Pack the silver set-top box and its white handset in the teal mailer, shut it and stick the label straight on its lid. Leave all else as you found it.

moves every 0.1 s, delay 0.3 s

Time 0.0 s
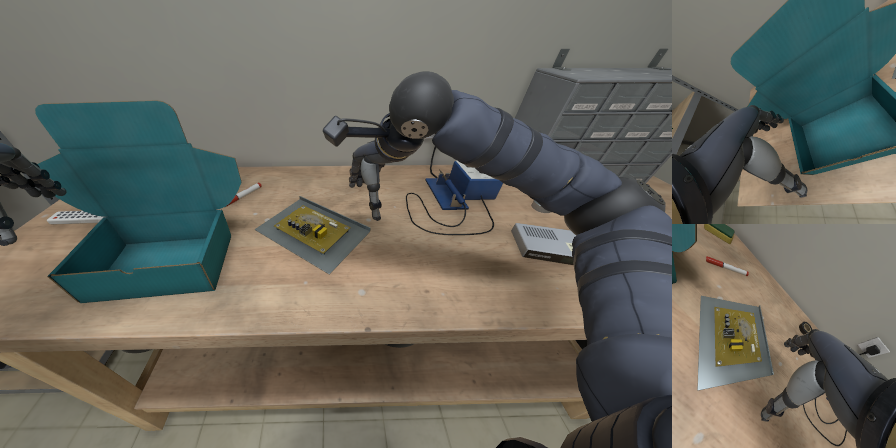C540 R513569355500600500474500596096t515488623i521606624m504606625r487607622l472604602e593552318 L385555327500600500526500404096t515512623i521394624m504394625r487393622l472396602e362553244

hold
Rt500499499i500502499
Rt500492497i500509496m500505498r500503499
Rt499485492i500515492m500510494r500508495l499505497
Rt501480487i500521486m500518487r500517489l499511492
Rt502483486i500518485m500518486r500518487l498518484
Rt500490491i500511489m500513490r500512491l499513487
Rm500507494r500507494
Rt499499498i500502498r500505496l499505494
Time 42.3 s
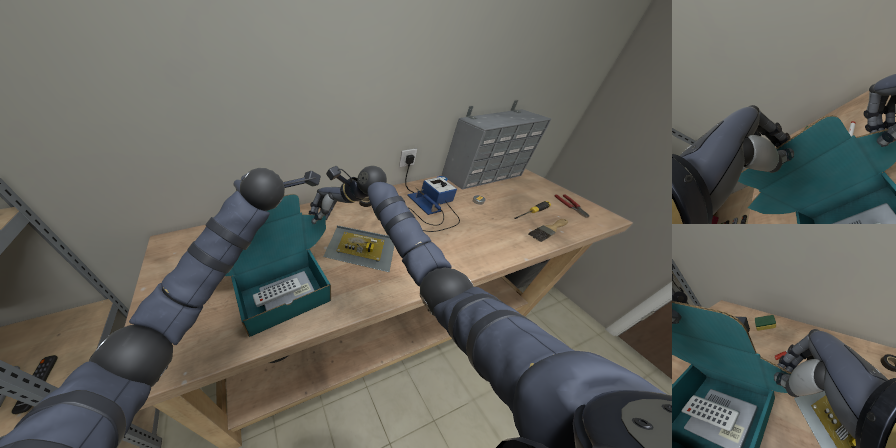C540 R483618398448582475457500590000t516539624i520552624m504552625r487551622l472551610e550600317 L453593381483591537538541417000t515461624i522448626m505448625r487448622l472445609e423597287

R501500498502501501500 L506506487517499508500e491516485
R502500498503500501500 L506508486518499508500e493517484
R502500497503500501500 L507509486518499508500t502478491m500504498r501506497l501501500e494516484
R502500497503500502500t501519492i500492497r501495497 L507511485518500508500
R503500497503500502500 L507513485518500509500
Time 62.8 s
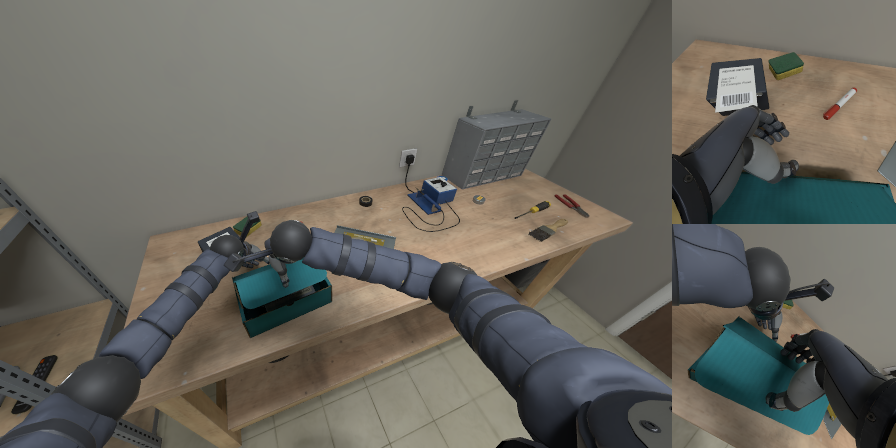C540 R463625354498600504457496590062t516508624i521584625m504586625r488587621l472589609e553597319 L443651388552581526571476434039t515480625i521426626m504426625r488425622l472423609e414602281

R502514498516500508500 Lt499504500
R502514499516500508500i500498500
R503515498516500508500t500505499i501500500 Lt498505500
R503515497515500507500 L501501500500499500500t498506500
R503515496512500506500t500503500
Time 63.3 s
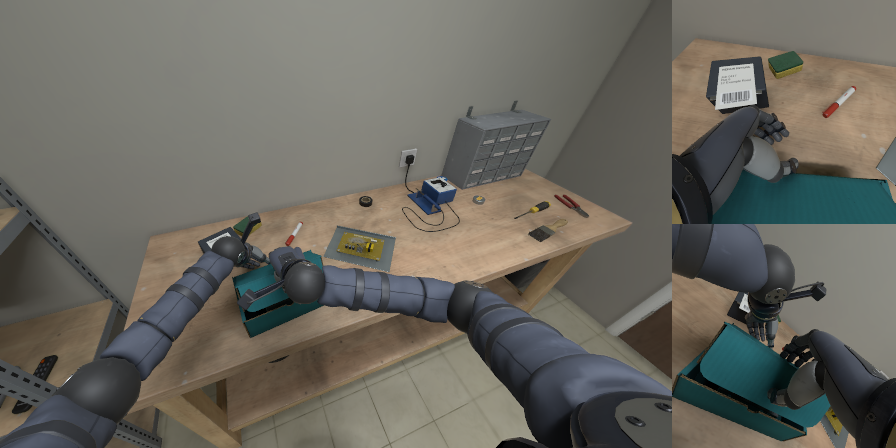C540 R463631353484593533460463584051t515513625i520578625m504581625r488578621l472579609e563607311 L443651387552581526571476434037t516478624i521426626m504426625r488425622l472423609e413602281

R503515496508500504500t499501500i500499500 Lt498506500
R502512497505500502500t499499500i500501500
R502509498t499498500m500501500
Rt499498500i500502500 L502502500t497506500
Ri500501500
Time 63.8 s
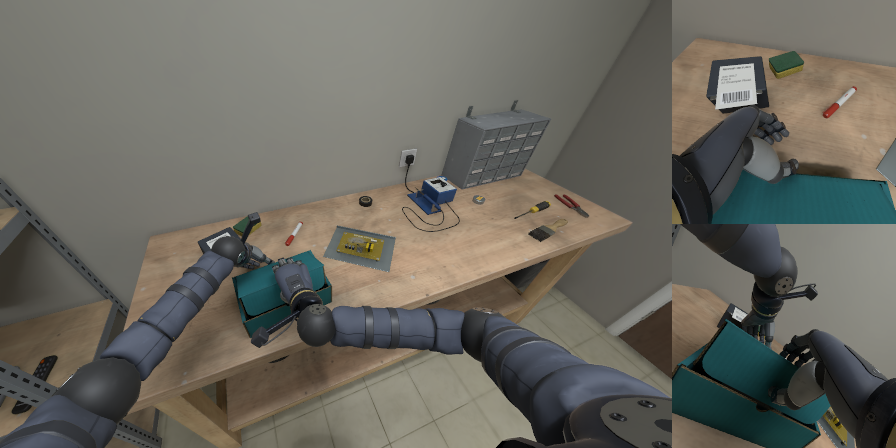C540 R464636351475583551464444574049t516516624i521579625m504580625r488578621l472579609e566613304 L443651387552581527572475435038t516479624i521426626m504426625r488425622l472423609e413602280

Rt500501500i500499500
Rt500503500m500499500
hold
R501502501499500500500t500501500i499500500m499500500r500501500l500502500e500497503
R501503500497500499500t500497500i500502500m500502500r500505500l500505500 Lt497506501
R502504498495500497500t499495500i500504500m500503500r500506500l500507500 L501501500
R503506496493501496500t499494500m500503500r500506500l500506500 L500500500
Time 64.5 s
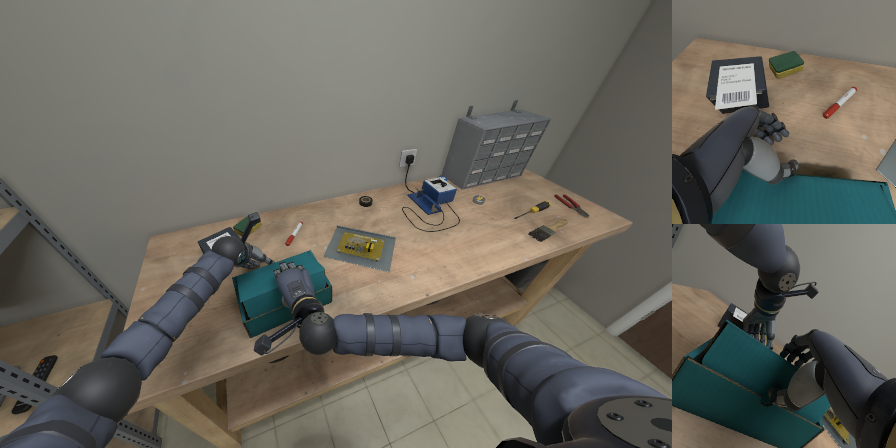C540 R465638350475581552464442573051t516515624i521580625m504581625r488578621l472579609e567614303 L443651388552581527572475435039t515480624i521426626m504426625r488425622l472423609e414602280

R504509494492500496500t500491500i500508500m500508500r500510500l501506499 L495496501500500501500t497505500
R504510493492500496500t500496501i500504501m500504501r500504500l500503500 L490492501501500503500t499496500i500505500m500504500r500504500l500504500
R504512493492500496500t500492500i500510500m500509500r500508500l500507498 L484487500502500508500t501493500i500506500m500505500r500505500l500505500
R503513495493500496500m500507500l500506498 L482485498503500512500m500505500r500505500l500505500
R503513496493500497500i500506500m500506500 L482483496504500515500t501496499m500501500r500503500e484494497
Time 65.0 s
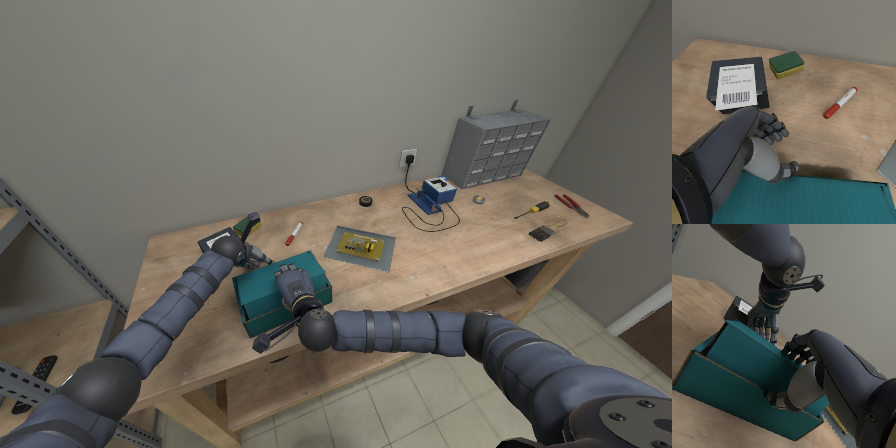C540 R466640348478587545462450578064t515508624i521587625m504587625r488586622l472588609e567613304 L442651388552582526572475435043t514484625i521426626m504426625r488425622l472423609e413602280

R502512497494501497500t500498500 L483484494504500517500t501492498i500504499m500502499
R502512499495501497500i500501500m500501501 L484484494504499518500t500498500i500500499m500501500
R501511500496500498500i500499500m500499501 L485485493503499518500i500499500
R501510501m499498500 L485485493503500519500
R501508501i500498499m500497500 L487486493504500519500
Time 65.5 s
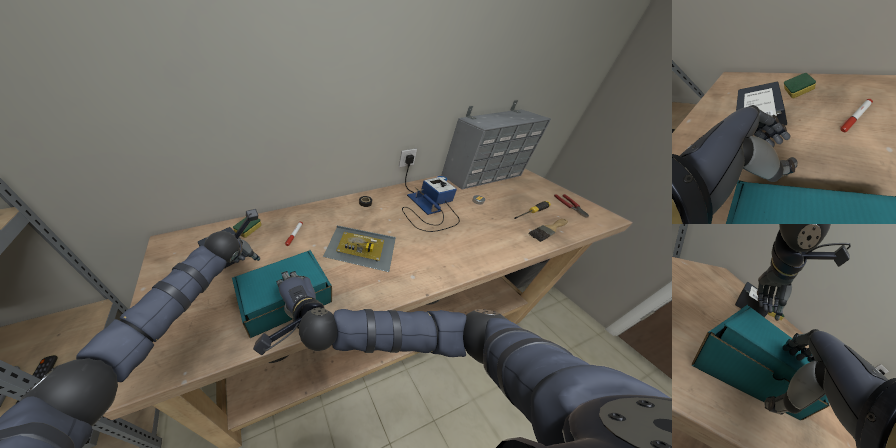C540 R467646345484593534460462584082t515500624i521597626m504598625r488594622l472595607e567613304 L431642386529590533575500434026t515474624i521433625m504432625r488431622l472429609e405599278

R500505500499500499500i500497500m499496500 L487487493504499519500
R500501500 L487488492504499518500
R500496500m500495500e499496504 L487488493504500518500
R501489500m500494500e500494506 L487488493504500519500
R500481502499499500500m500497500e502492508 L487487493504499519500
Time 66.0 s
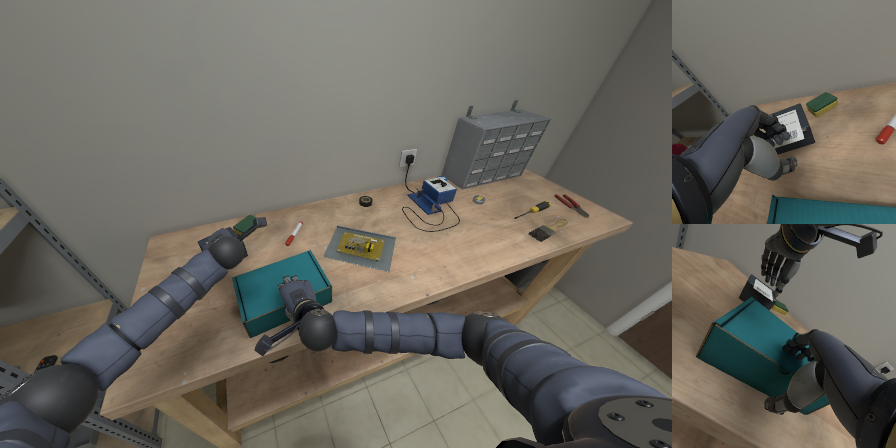C540 R468650345485594532459465584081t515500624i521595625m504597625r488594622l472595607e567614303 L423635383499592539572528436028t515475625i521431625m504432625r488431622l472429609e402598277

R501477504499496499500t500505500i500496500m500496500r500496500l500496501e504488510 L487488492504499518500
R502479509499491498500t500512500i500488500m500495500r500488500l500489502e509482514 L489490493503500515500
R503483516498487497500t500506500m500495500r500489500 L492492495502500512500
R505486523497484497500t500505500i500495500m500495500r500495500 L494496498501500508500
R506488528497482497500t500503500i500498500m500495500r500498500 L497498500501500504500
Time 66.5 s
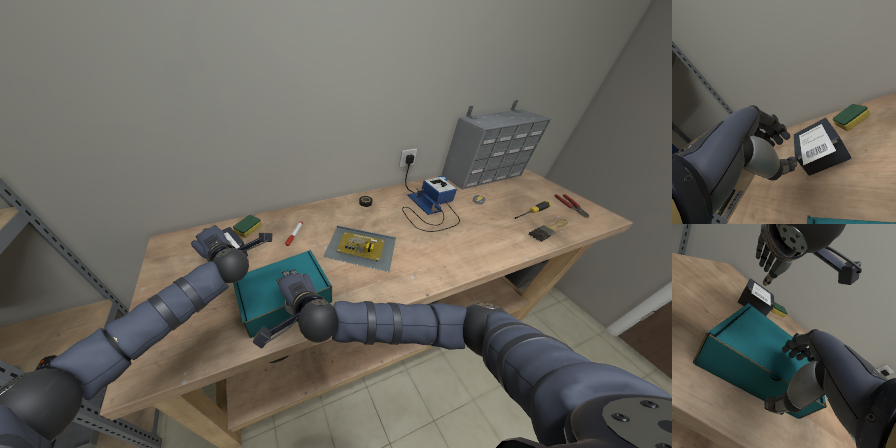C540 R468642346485594529455467583073t515503624i521591625m504590625r488592622l473592608e569608308 L414628379466581547556558441028t515475625i521431625m504432625r488431622l472429609e397597274

R507490533497482497500t500501500m501500500
R507490535497482497500t500506500i500496500m500499500
R507491537497481497500t500501500i500499500m500498500
R508491539497481496500t500505500i500498500
R508491541497482496500t500499500i500502500e491472514
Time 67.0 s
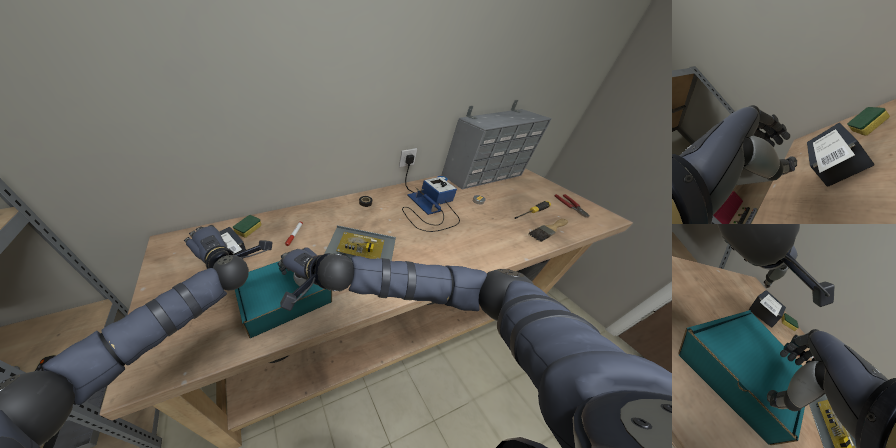C540 R471636357483596521432474568058t515510624i521582625m504584625r488583622l472584609e575595315 L411625378458577549550564442028t515475625i521431625m504432625r488431622l472429609e397597274

R507491540497483497500e484485510
R506492536497483497500
R505491533497484497500
R504494525498487498500
R503496515499491499500
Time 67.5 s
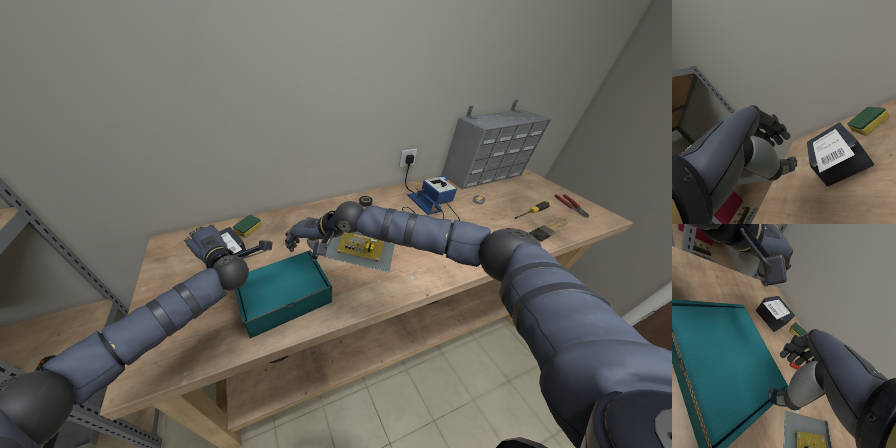C540 R476631380485598509410483541054t515513624i521582625m504582625r488582622l472584609e569579325 L412625378458577549550564442028t515475625i521431625m504432625r488431622l472429609e397597274

R502498507500495499500
hold
hold
hold
L503505502
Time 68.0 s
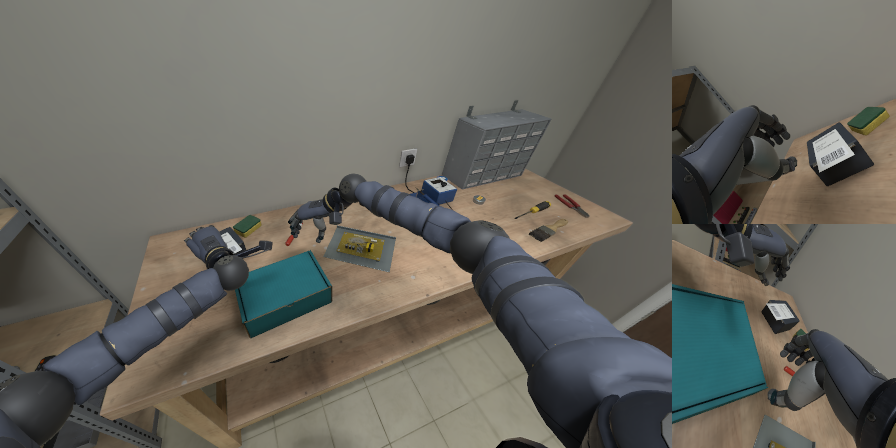C540 R477628390487599503404486524055t515512624i521582625m504582625r488582622l472584609e561578327 L412626378458577548550564442028t515475625i521431625m504432625r488431622l472429609e397597274

L507512505501500501500
L513523509502500502500e519507509
L518530513503500502500e527509512
L515534514504500503500e531511511
L509534514504500504500e531511509
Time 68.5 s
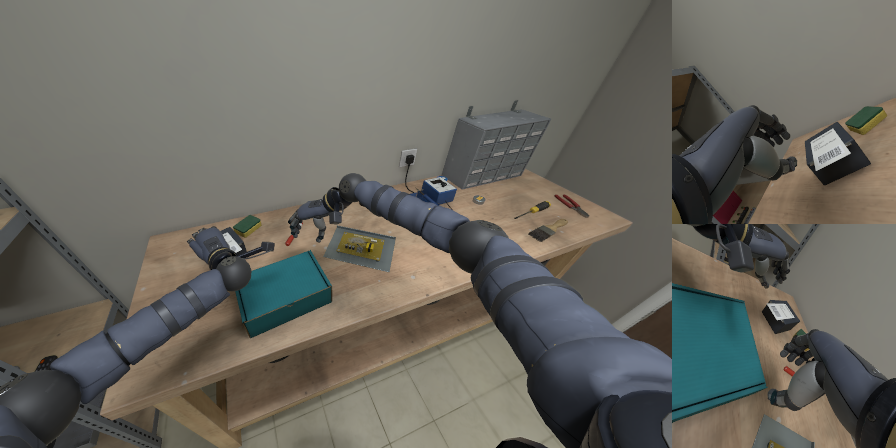C540 R478628390487599504404487524055t515512624i521582625m504582625r488582622l472584609e561578327 L414629379457576549549565443028t515475625i521431625m504432625r488431622l472429609e401599276

L499528513504500504500e527507508
L492520514504500503500e522502508
L488512514
L488505513t500494500i500504500m500504500r500504500l500504500
R500500500 L491500510i500505500m500505500r500505500l500505500
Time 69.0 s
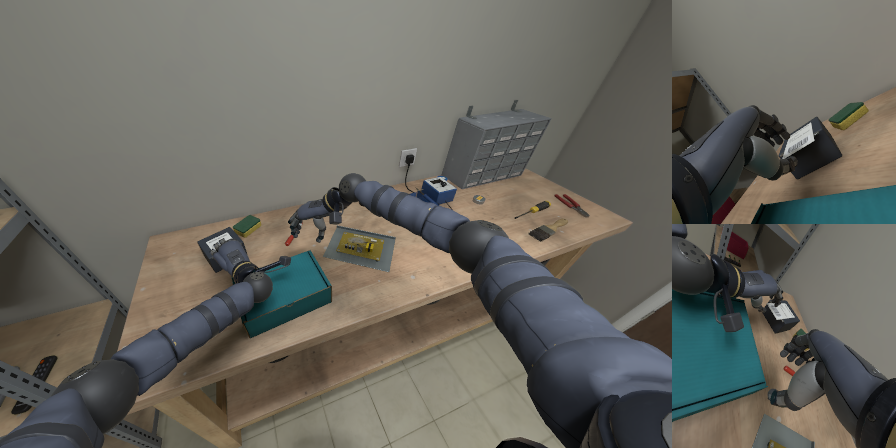C540 R478628390487599504404486524055t515512624i521582625m504582625r488582622l472584609e560578327 L417645387453569554545572448028t515475625i521431625m504432625r488431622l472429609e416603281

L494499506t500494500i500505500m500505500r500505500l500505500
L497498502t500494500i500505500m500505500r500505500l500505500
L499498501t500494500i500505500m500505500r500505500l500505500
L500498500t500494500i500506500m500505500r500505500l500506500
Lt500494500i500506500m500505500r500505500l500506500
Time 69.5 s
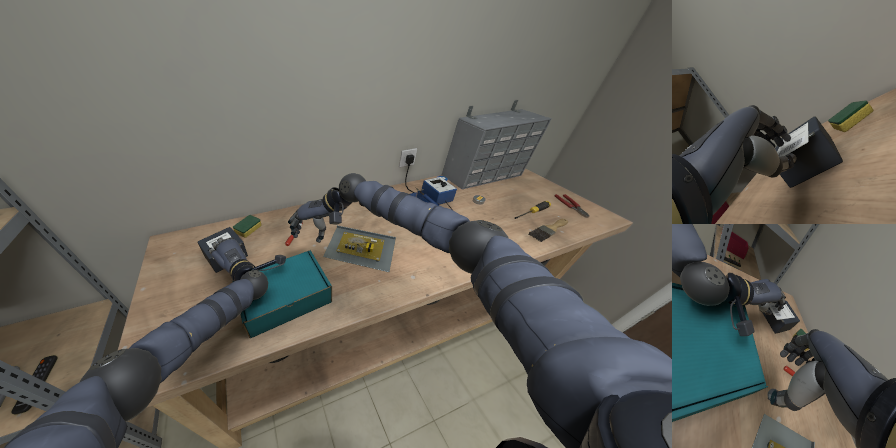C540 R477628390487599504404486524055t515512624i521582625m504582625r488582622l472584609e560578327 L413648392452568555545573448018t515469625i521436625m504437625r488435622l472433609e420601283

L500499500t500494500i500506500m500505500r500505500l500506500
Lt500494500i500506500m500505500r500505500l500506500
Li500506500m500505500r500505500l500505500
L499500500t501494498i500503499m500501499r500506500l500505500
Lt501490496i500504497m500501498
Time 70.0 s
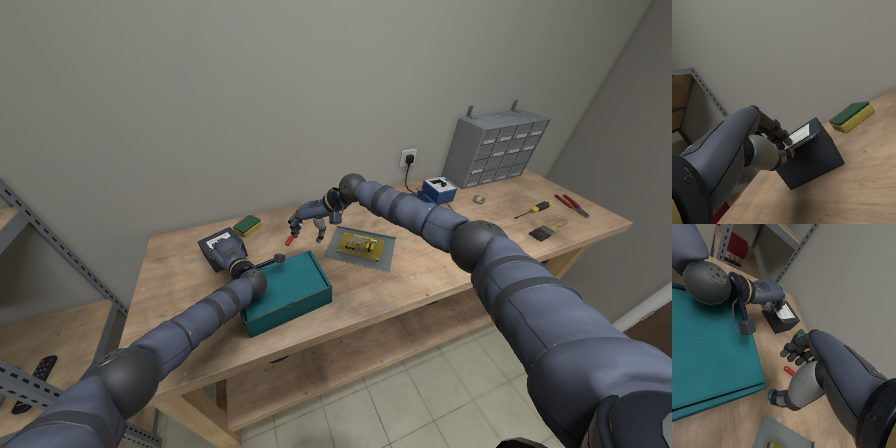C540 R477628390487599504404486524055t515512624i521582625m504582625r488582622l472584609e560578327 L413647393452568555545573448001t515461625i521445626m504445626r488444622l472443609e420601283

Lr500501499
R499500500 Lr500502499
R493501496 L500498500t500493497m500502499
R485503492 L500494499
R477504488 L501487499
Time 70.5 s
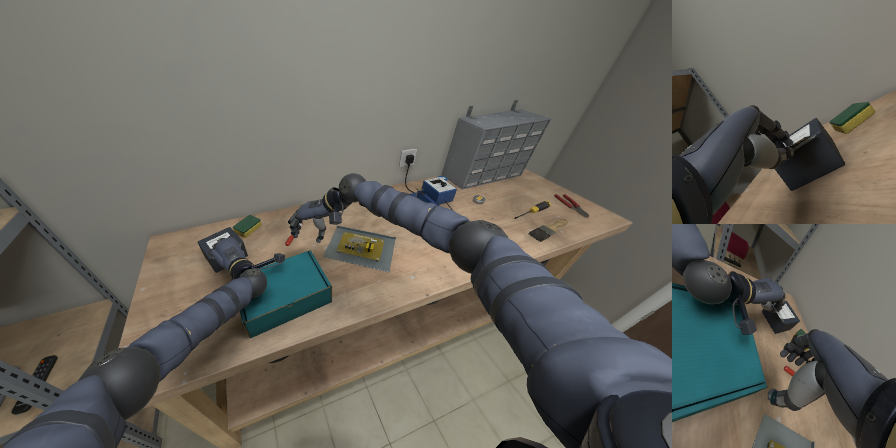C540 R477628390487599504404486524055t515512624i521582625m504582625r488582622l472584609e560578327 L413646393452568555545573448000t515459625i521446625m504445625r487448622l472449609e420601283

R472505486 L501480498
R478504488 L502471496
R487502492 L505466494
R495500497 L511465491501502501500e480492496
L518468487503504502500e481493495
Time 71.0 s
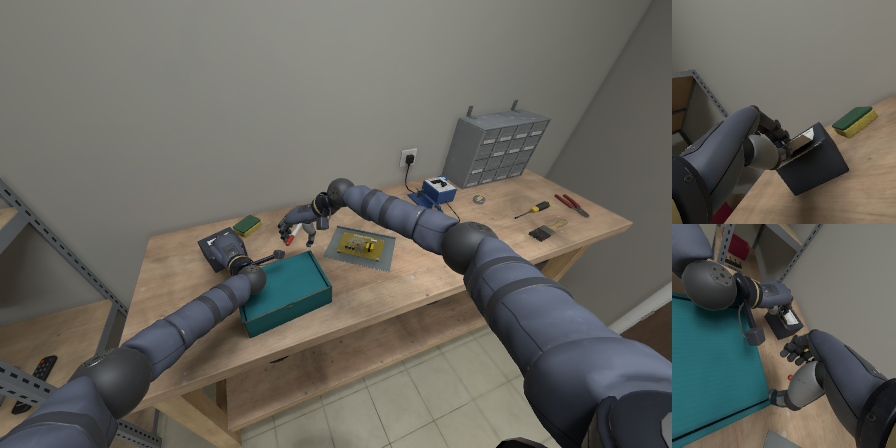C540 R467630385487599503404487524055t515512624i521582625m504582625r488582622l472584609e555579327 L413640392452569555545573448000t515457624i521446625m504445625r487450622l472449609e414600282

L527477480505506503500
R500500500 L535485475506507504500
L542492472505508504500
L546496471505507504500e502509494
L547498471505507504500e506509497
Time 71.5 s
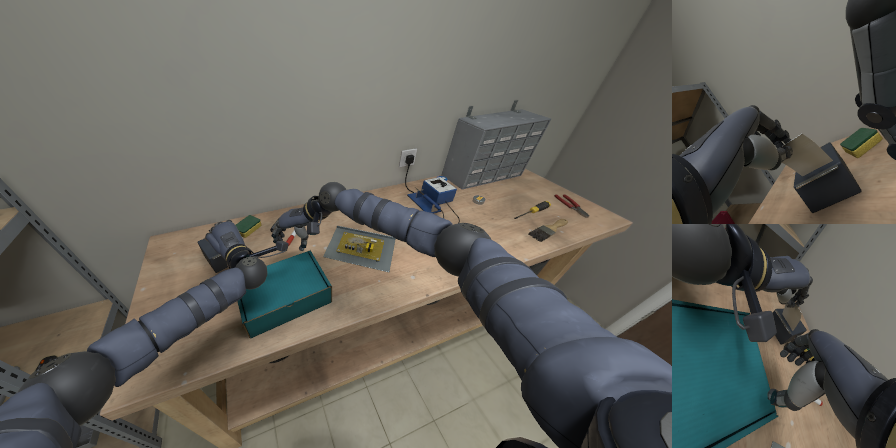C540 R465631384487599503404487524055t515512624i521582625m504582625r488582622l472584609e554580327 L423624385454564562539577449000t515457624i521446625m504445625r487450621l472449609e405599278

L547500472505507503500t501495499i499505499m500503499r500501500e509511497
L545502473505506503500e512512498
L540503474504506503500e513510499
L530502480503505502500
L519502487502503501500
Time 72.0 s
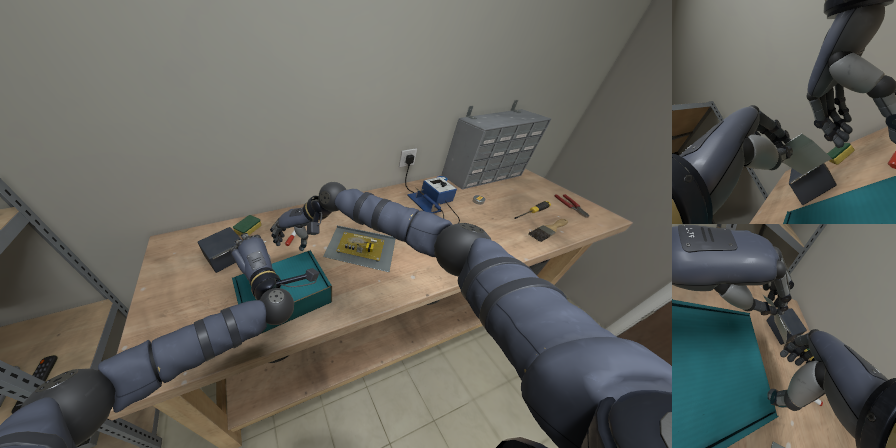C540 R465631384487599503404486524055t515512624i521582625m504582625r488582622l472584609e554580327 L447622369459555573527584453000t515457624i521446625m504445625r487450622l472449609e408604276

L510502494
hold
hold
hold
L500503500
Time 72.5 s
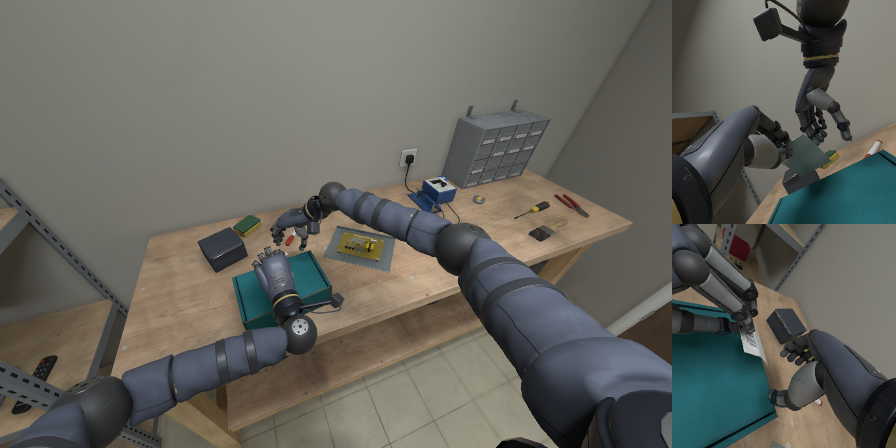C540 R465631384487599504404486524055t515512624i521582625m504582625r488582622l472584609e554579327 L459623361463550578522586455000t515458624i521446626m504446625r487451621l472449609e412607276

L501507500
R499501499 L503513498501500501500
R497501498 L504517495502500501500
R492503495 L505518491504500502500
R487505493e492499501 L506518488505500502500
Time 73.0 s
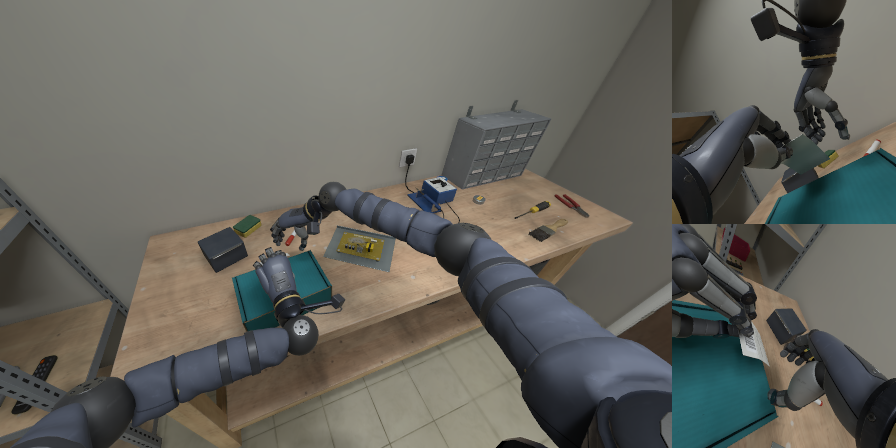C540 R465631384487599504404486524055t515512624i521582625m504582625r488582622l472584609e554580327 L460625362462550578522586455000t515458624i521446626m504446625r487451621l472449609e413608275

R481507490 L507519487505500503500
R478507489 L506519487506500503500e510508496
R478508488 L505519488506500503500
R481507490 L505518491505500502500
R487505493 L504514493503500502500
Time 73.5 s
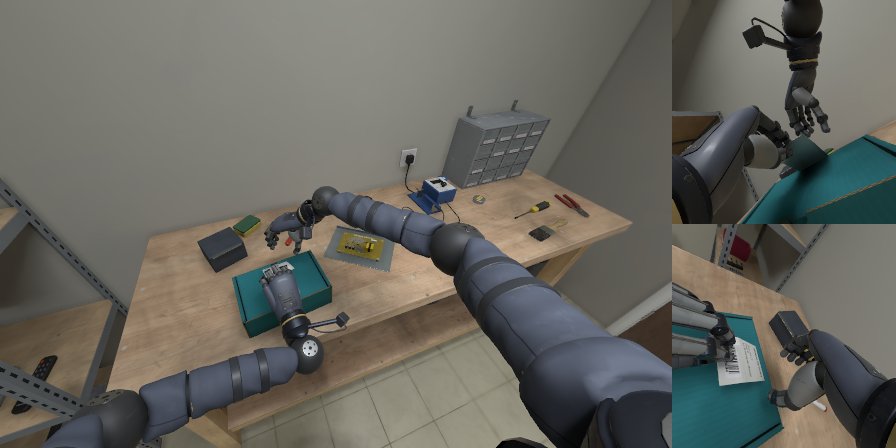C540 R458633381487599503404486524055t515512624i521582625m504582625r488582622l472584609e549580327 L462634356460542582518591462000t515458624i521446626m504446625r487451621l472449609e418613272

R493503496 L503509496502500501500
R497501498 L501505498
L500502499
hold
hold
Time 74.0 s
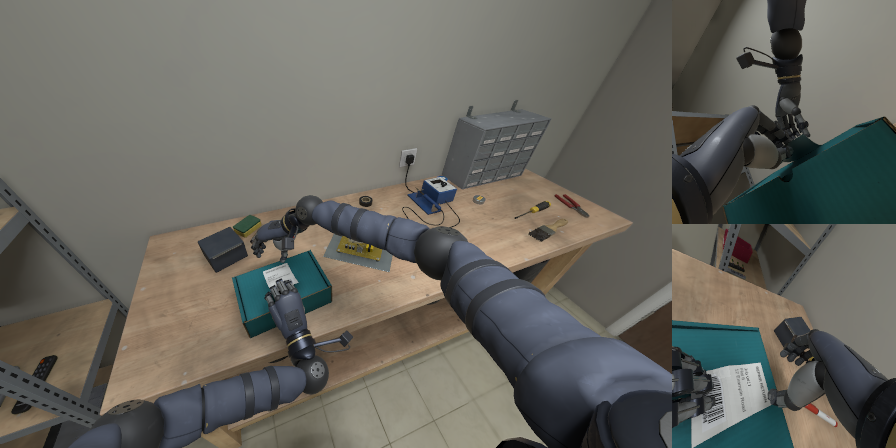C540 R451636377487599503404487524055t515512624i521582625m504582625r488582622l472584609e545581327 L464641353459535584515594469000t515458624i521446626m504446625r487451621l472449609e422616270

R497503499
R494506498
R490510496
R489513496
R493514496
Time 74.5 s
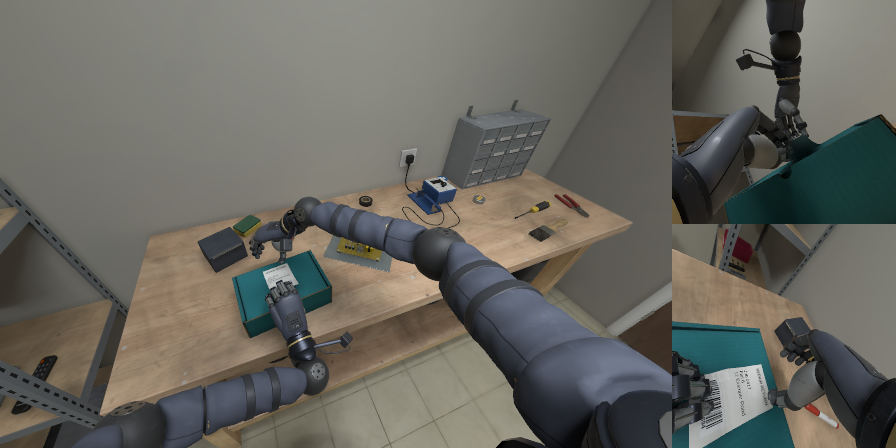C540 R449637376487599503404487524055t515512624i521582625m504582625r488582622l472584609e543582326 L464642352459535584515594469000t515458624i521446626m504446625r487451621l472449609e422616270

R497512496
R500508498
R501504499
hold
R500504500
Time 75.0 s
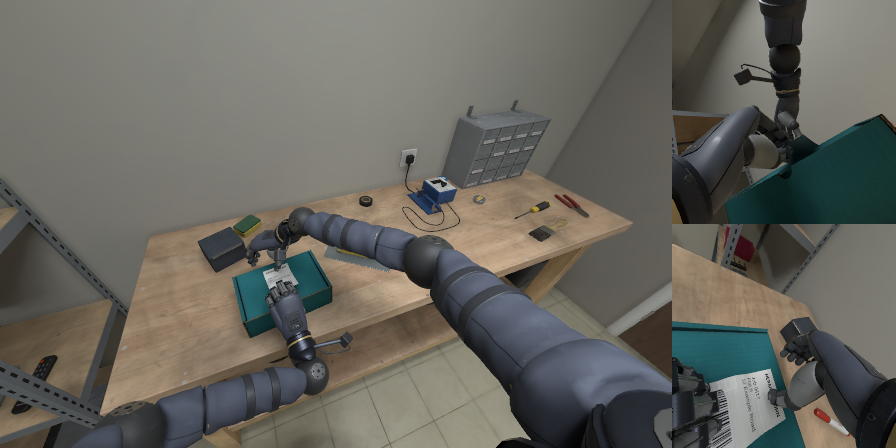C540 R446643375487599503404486524055t515512624i521582625m504582625r488582622l472584609e540585325 L464642352459535584516594469000t515458624i521446626m504446625r487451621l472449609e422616270

hold
hold
Lt501496499i500504499m500502499
Rt501499501 L500499500t500499500i500501500m500501500
L500498500t500501500i500499500m500499500r500499500l500499500
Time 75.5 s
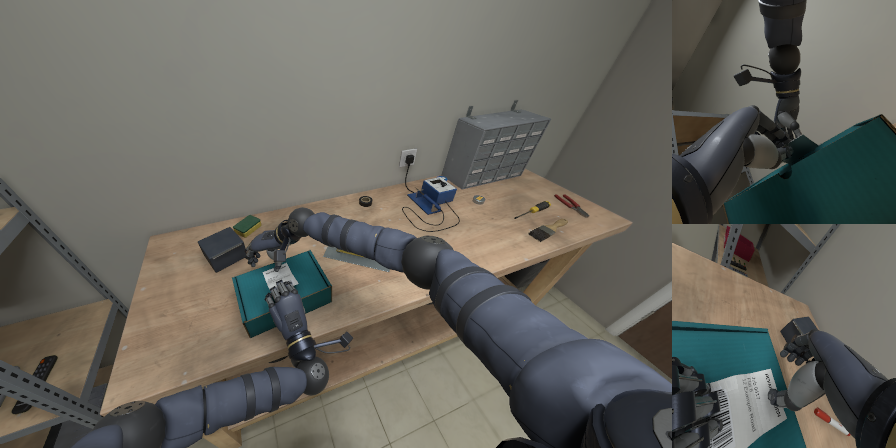C540 R446643375487599504404487524055t515512624i521582625m504582625r488582622l472584609e540585325 L464642353459535584515594469000t515458624i521446626m504446625r487451621l472449609e422616270

L500497501t500502500i500497500m500498500r500497500l500497500
L500496501t500503500i500496500m500496500r500496500l500496500
L500496500t500504500i500495500m500495500r500495500l500495500
L500496499t501511499i500492500m500491500r500492500l500488500
L501496498t501511499m500494500r500493499l500490500
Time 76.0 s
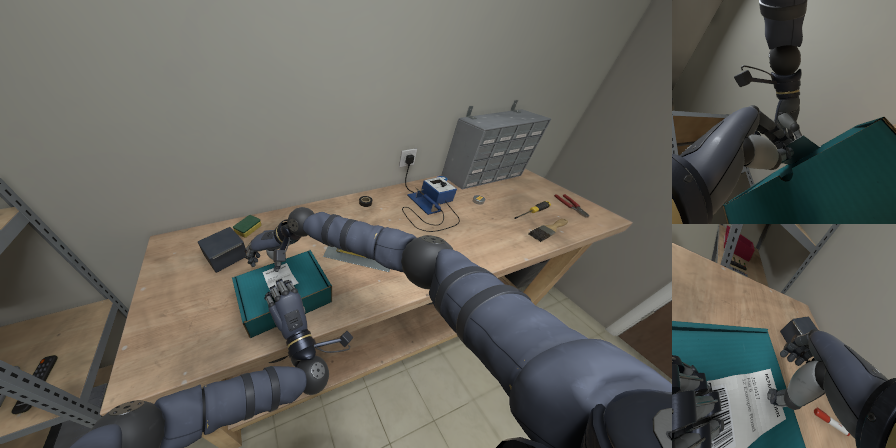C540 R446643375487599504404487524055t515512625i521582625m504582625r488582622l472584609e539585325 L464640353459535584516594469002t514461625i521444626m504444625r487448621l472446609e421616270

L503496495t500509498r500492500l500492500
Rt500499500 L506496491r500493500l500496500e500504495
L507497487r500495501e501508490
Rt496503499 L508497486t500497499e501508490
L507498488t500496499e501507492
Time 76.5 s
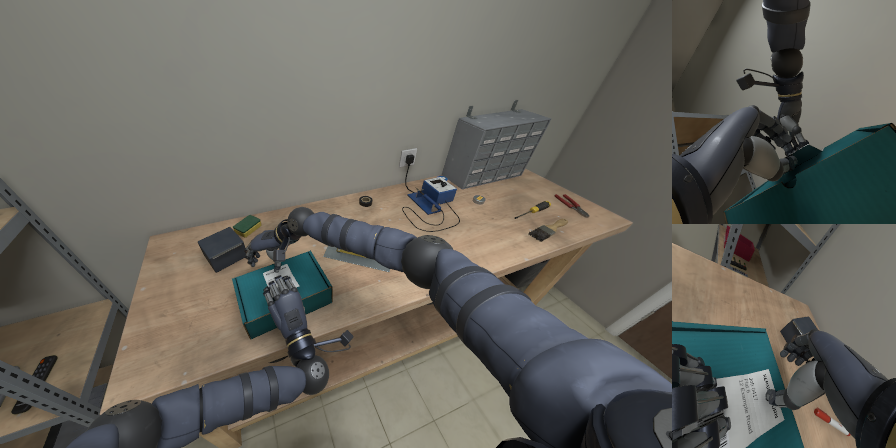C540 R446643374488599503404487525058t518509625i521582625m504582625r488582622l472584609e539585325 L465639351459535584515594469026t515477624i521436626m504436625r487437621l472434609e421616269

Rt495505499 L506498491t500494499e501506493
Rt494506500 Lt500494500e501504495
Lt500495500
hold
Lt499498500
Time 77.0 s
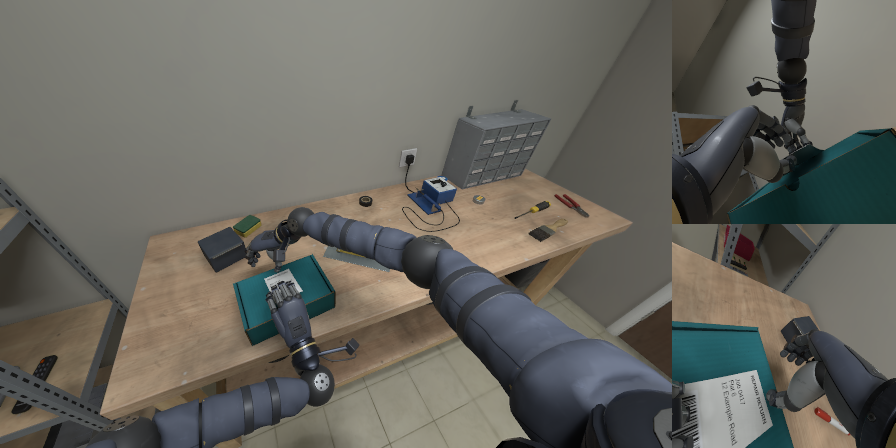C540 R446643375488599503404487525056t516511624i521582625m504582625r488582622l472584609e539585325 L467637346459535584516594469021t515472623i521436626m504436625r487435622l472433609e421620266

hold
Lt499500501
L499501501t500500501
L499501502
L499501502t500500501
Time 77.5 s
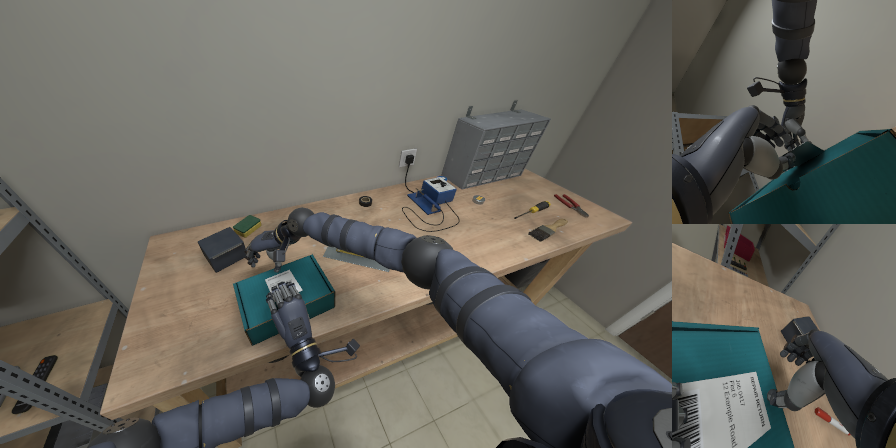C540 R446643375488599503404487525056t515511624i521582625m504582625r488582622l472584609e539585325 L467638346459535584515594469018t515469624i521436626m504436625r487435622l472433609e421620266

Rt497504500 Lt500501500
hold
hold
R500501501 Lt501501500
R500499500
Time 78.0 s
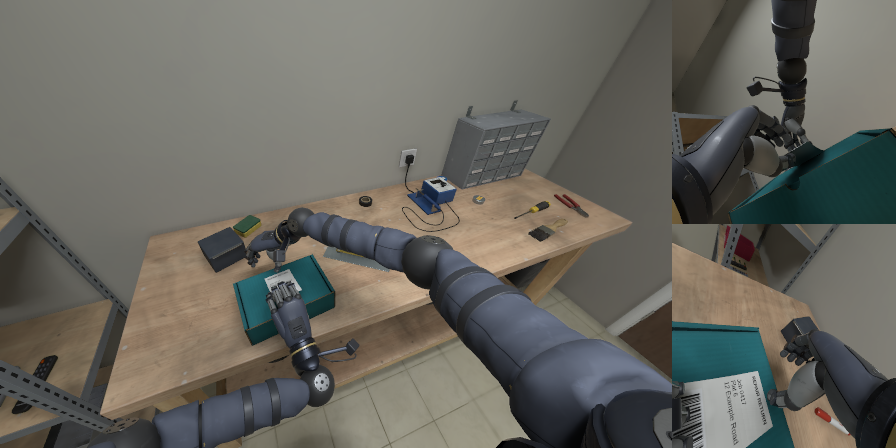C540 R446643375488599503404487525056t515511624i521582625m504582625r488582622l472584609e539585325 L467638347459535584515594469019t514470625i521436626m504436625r487435622l472433609e421620266

R502496496500499501500t498502500
R504493491e513495503
R506495487t502498500e516495503
R506499485t502497500
R505505489t502497500
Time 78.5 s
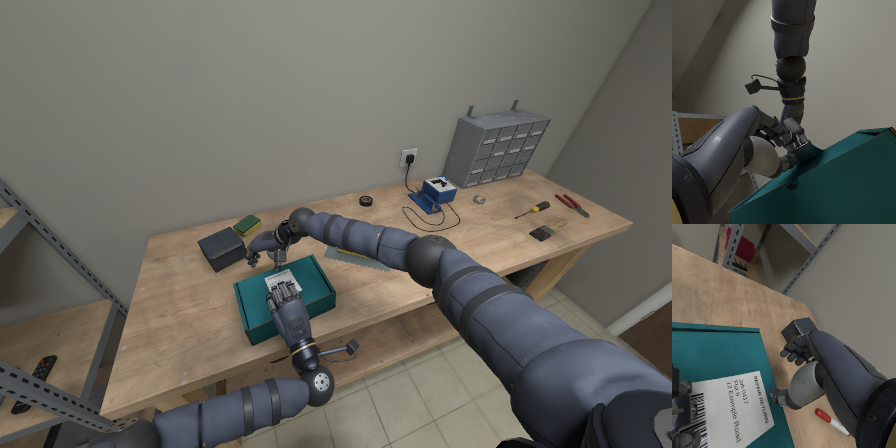C540 R447642372487599503404487524052t512515624i521582625m504582625r488582622l472584609e543584325 L467638346459535584516594469020t515471625i521436626m504436625r487435622l472433609e421619265

R503508494
R501507498
R500505499t501500500 L500500499
L501500497
L502500496
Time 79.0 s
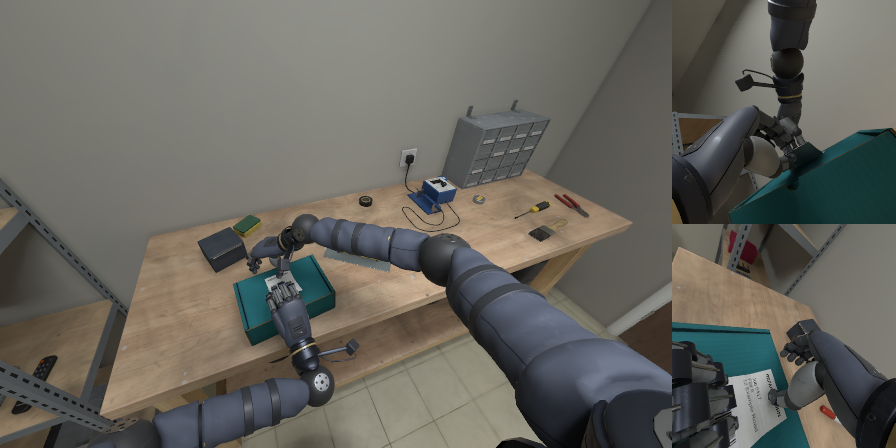C540 R449643368487599503404486524055t514512624i521582625m504582625r488582622l472584609e547584325 L467638346459535584516594469020t515471625i521436626m504436625r487435622l472433609e421620265

R500504500 L503500494t499499499
L504499493e502505493
L504499493t499498499e502507491
L503499495e502506492
Rt499499501 Lt500499500
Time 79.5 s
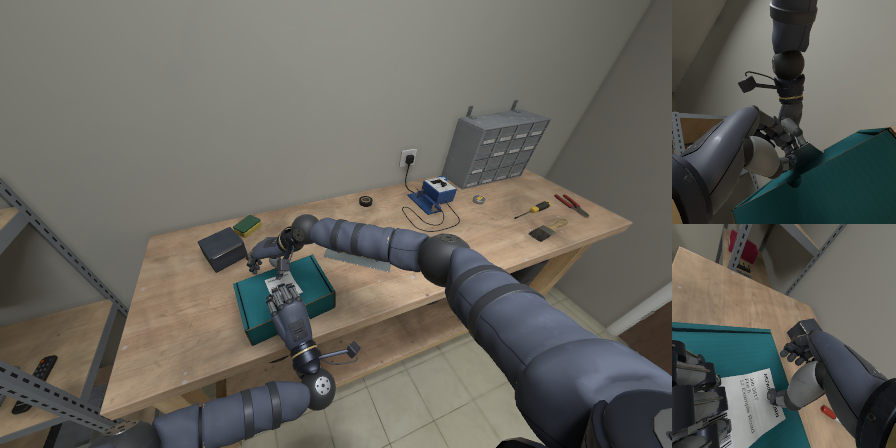C540 R449643368487599503404487524055t516512624i521582625m504582625r488582622l472584609e547584325 L468638345459535584515594469021t515472625i521436626m504436625r487435622l472433609e421620265

hold
hold
hold
Rt499498500 L500501500
hold
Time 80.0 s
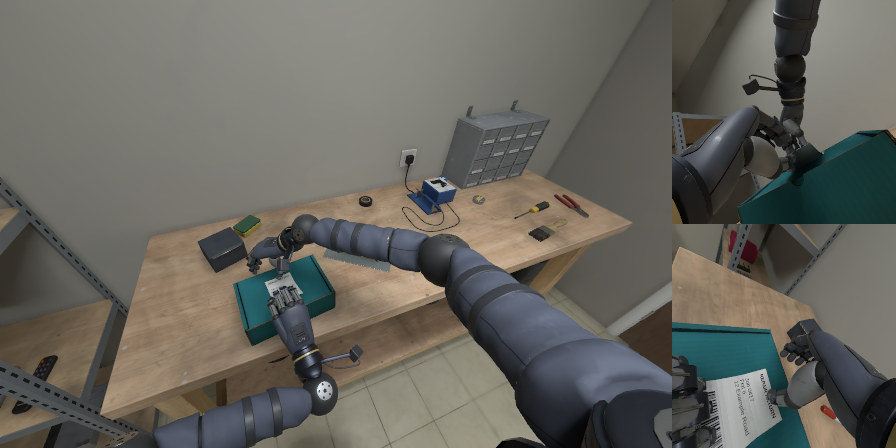C540 R449643368487599503404487524055t515512625i521582625m504582625r488582622l472584609e547584326 L469637343459535584515594469020t515471624i521436626m504436625r487435622l472433609e422622262

L501501499
L501500498
L501500498
hold
Rt499498499 L500500500
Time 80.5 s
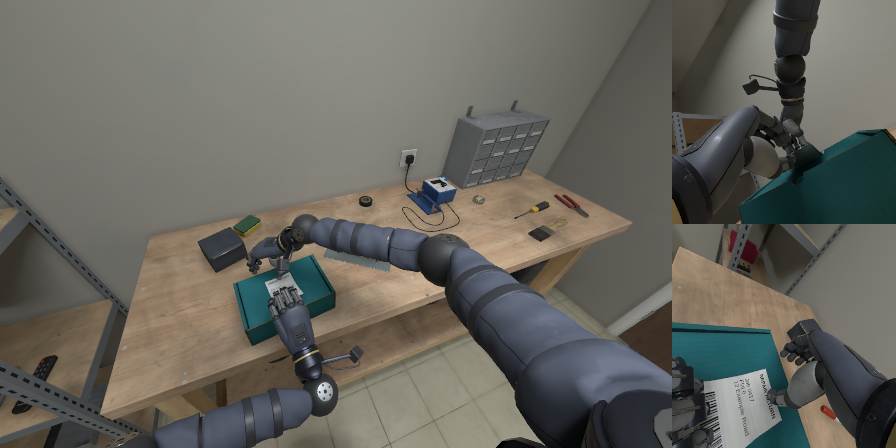C540 R449643368487599503404487524055t515512625i521582625m504582625r488582622l472584609e547584326 L469638342459535584515594469020t515471624i521436626m504436625r487435622l472433609e422622262

hold
hold
Rt498498500
hold
hold
hold
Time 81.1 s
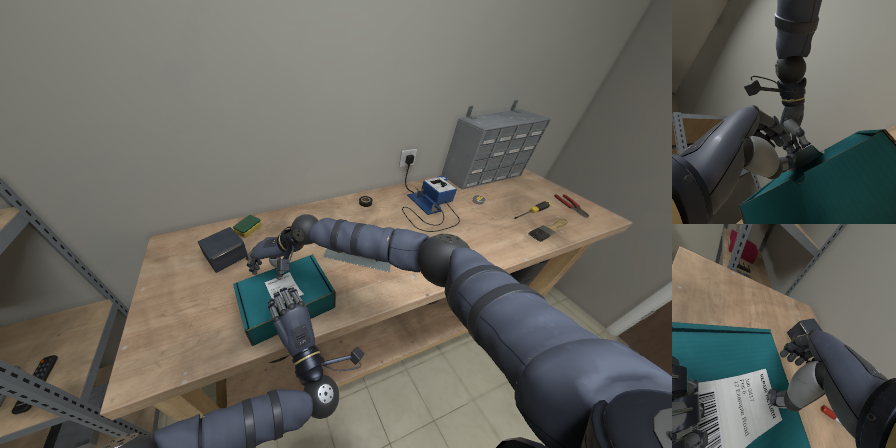C540 R449643368487599503404487524055t515512624i521582625m504582625r488582622l472584609e547585326 L469638342459535584516594469020t515471624i521436626m504436625r487435622l472433609e422623261

Rt499498501 L501500500
hold
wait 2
R501503501
R501500501
R501497501t498497500
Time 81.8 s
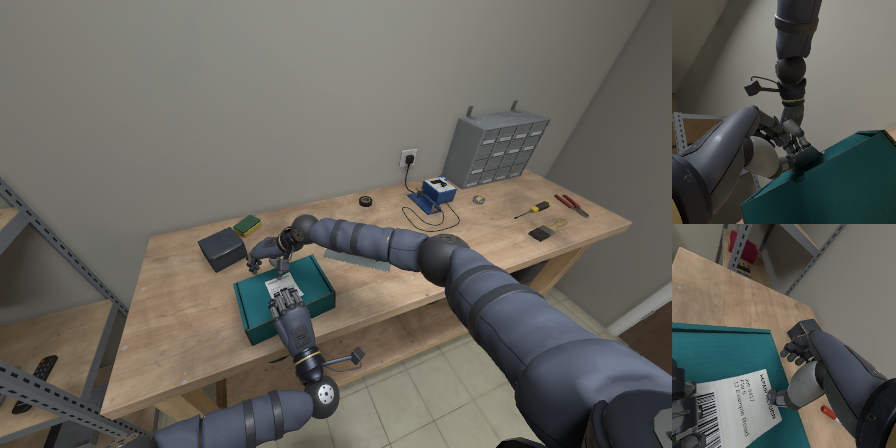C540 R449643368487599503404487524055t515512625i521582625m504582625r488582622l472584609e547585326 L470637342459535584516594469020t515471624i521436626m504436625r487435622l472433609e422623261

R501493500
R500492500t500500499 L499500501
R500495500t501502500
R499498500 L498500502
Rt501501500 L498500504
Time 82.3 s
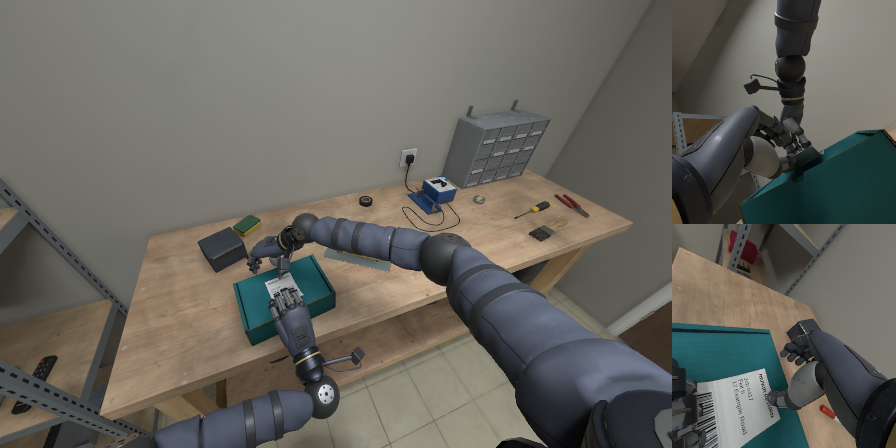C540 R449642367487599503404487524057t514510625i521582625m504582625r488582622l472584609e548584325 L470638341459535584516594469020t515471624i521436626m504436625r487435622l472433609e422623261

R500500500 L497500506
L497501506
L498501505
L498500503
L499500501
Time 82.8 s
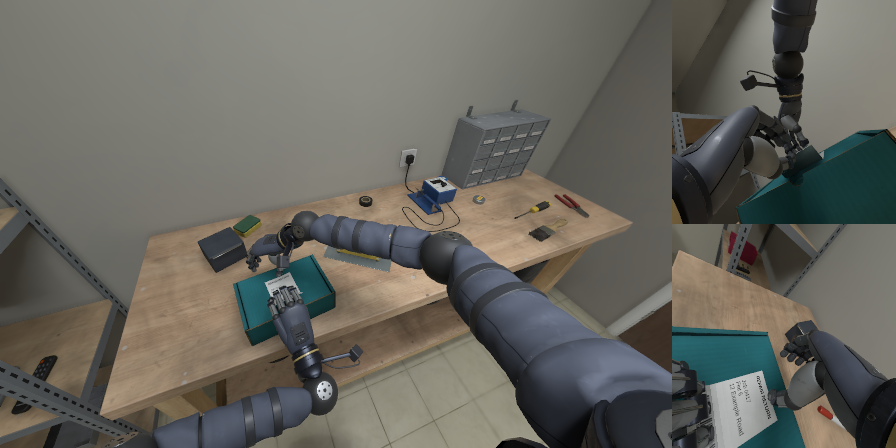C540 R449640368487599503404486524055t515512624i521582625m504582625r488582622l472584609e548583326 L469637344459535584516594469020t515470624i521436626m504436625r487435622l472433609e422622262

hold
hold
hold
hold
hold
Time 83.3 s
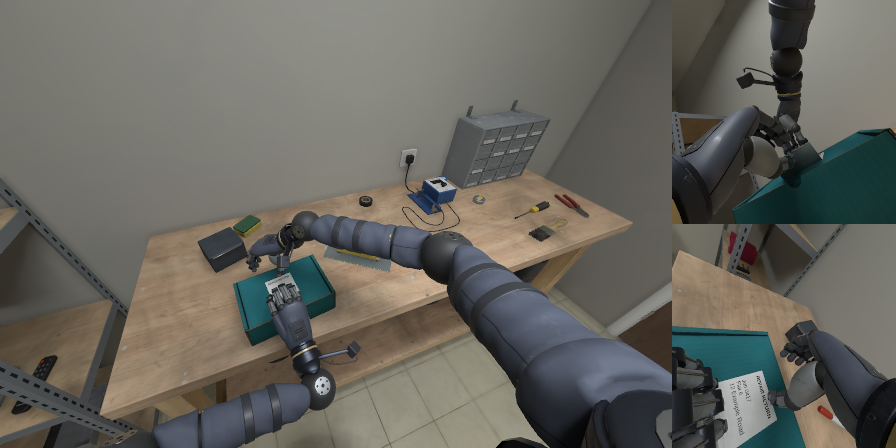C540 R449641368487599503404486524055t515512624i521582625m504582625r488582622l472584609e548583326 L468638345459535584516594469020t515470624i521436626m504436625r487435622l472433609e422622262

hold
L501500499
hold
hold
hold
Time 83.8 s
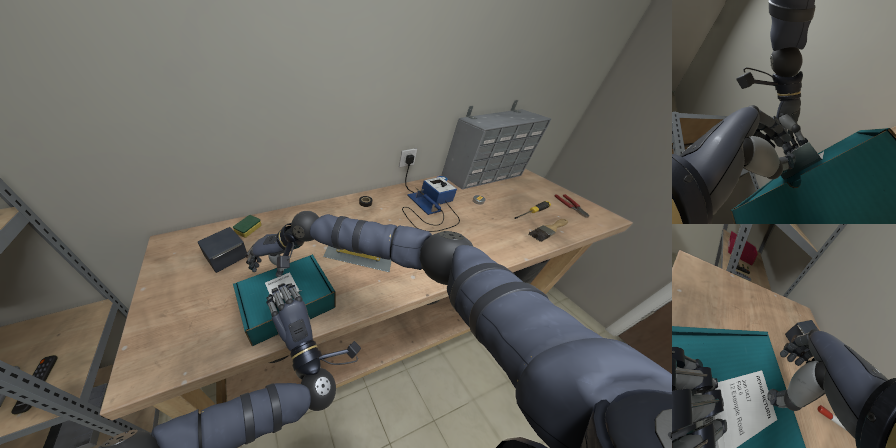C540 R449641368487599503404486524055t515512624i521582625m504582625r488582622l472584609e548583326 L468638345459535584516594469020t515471624i521436626m504436625r487435622l472433609e422622262

L501500497
L502499494
L505499489
R500500499 L506499484t500504500i500496500m500495500r500496500l500496500
R502500495 L505496477t500508500i500493500m500492500r500493500l500492500e498508484
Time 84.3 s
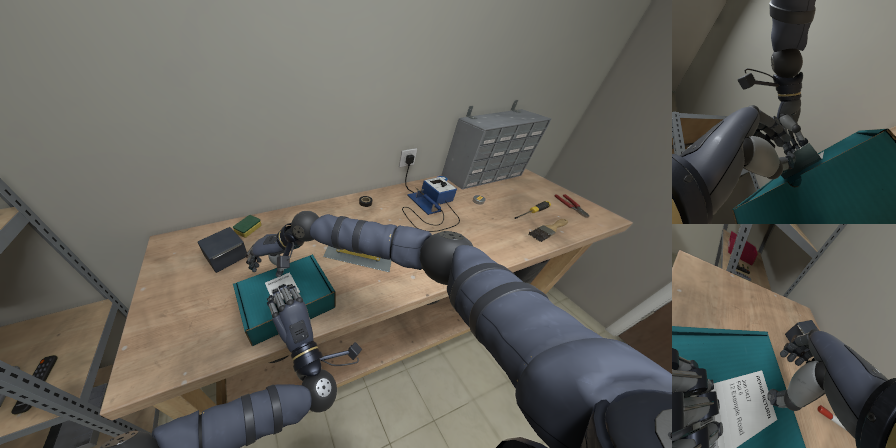C540 R449641368487599503404486524055t515512624i521582625m504582625r488582622l472584609e548583326 L468638344459535584516594469020t515471624i521436626m504436625r487435622l472433609e422622262

R505500490 L501492471e493510478
R509500483 L495489467499500500500e488511471
R510500478 L488487467498500499500t501503500i500497500m500498500r500497500l501498500e482508471
R510503479 L482486472496500498500t501508500i500492499m500492500r500492500l501493500
R508507484500499500500 L477486478493500496500l500493500
